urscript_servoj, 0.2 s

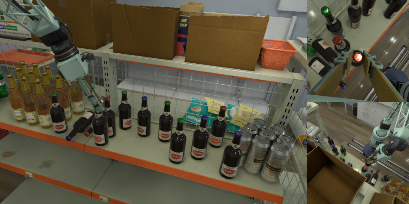R joints 12 18 104 -27 55 90, 690 -269 1195, 2 -38 -93, -100 -5 0, 29. Torso joints 91. Base. Camera -146 -315 1668, 85 -20 -49, -21 -98 4
servoj([0.2121, 0.3193, 1.8168, -0.4663, 0.9536, 1.5729])
rq_move(213)
set_torso([0.091])
set_base([0.000, 0.000, 0.0000])

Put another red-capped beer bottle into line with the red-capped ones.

servoj([0.2110, 0.3225, 1.8143, -0.4671, 0.9532, 1.5739])
rq_move(255)
set_base([0.000, 0.000, -0.0002])
